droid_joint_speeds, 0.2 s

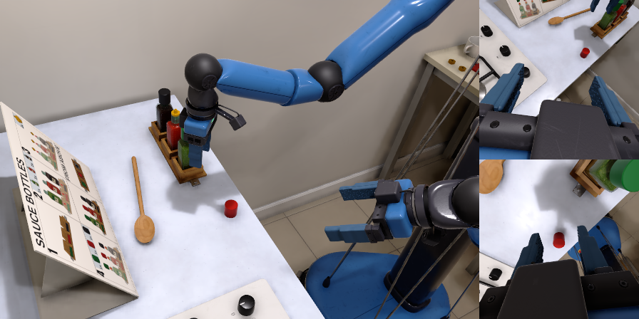R joints 5 42 69 0 -111 38, 662 -265 156, 1 0 -100, -68 -73 -1, 50. L joints 2 12 125 42 -95 -34, 549 86 272, 51 -65 -57, -79 -62 0, 94. Torso joints 793. Base. Camera 998 424 876, -40 -61 -69, -88 48 8

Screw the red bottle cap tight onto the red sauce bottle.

[-0.14, -0.16, 0.12, -0.03, 0.00, -1.75, 0.46, 0.00, 0.00, 0.00, 0.00, 0.00, 0.00, 0.00, 0.000, 0.000, 0.000, 0.00]
